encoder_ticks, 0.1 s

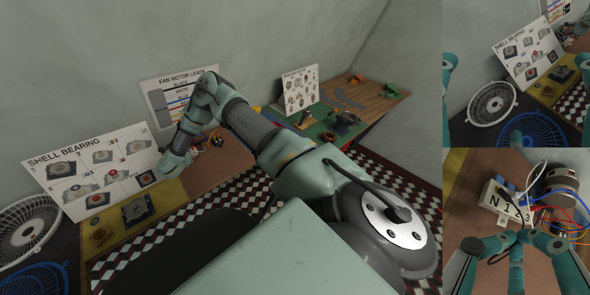R joints 96 4 -143 98 -155 86 3, 580 -145 97, 61 -38 -69, -16 -92 37, 2, tips 0 -8 147, 8 4 147, -8 4 147. L joints -31 45 79 110 -89 101 -152, 283 511 375, 80 -54 -25, -50 -84 21, 142, tips 0 82 147, 71 -41 147, -71 -41 147. Torso joints 444. Base. Head -33 48. Camera 91 -40 676, 57 -37 -74, -54 -84 0
3143,2099,424,3168,282,3021,2077,2,0,-8,147,8,4,147,-8,4,147,1690,2564,2944,3301,1031,3192,315,142,0,82,147,71,-41,147,-71,-41,147,444,0,0,2048,1675,2589

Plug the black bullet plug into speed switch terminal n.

3112,2087,417,3157,278,3047,2105,0,0,-9,147,7,4,147,-8,4,147,1690,2564,2945,3301,1031,3192,315,142,0,82,147,71,-41,147,-71,-41,147,444,0,0,2048,1676,2588
